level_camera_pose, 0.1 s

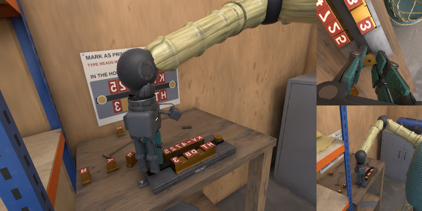R -48 259 333, 0 100 -1, -29 -1 -96, 22. Base. Camera 316, -4 32 95, 99 11 0
R488565333500600499471499404022 B500500500

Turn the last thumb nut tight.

R488565333499600500432499427000
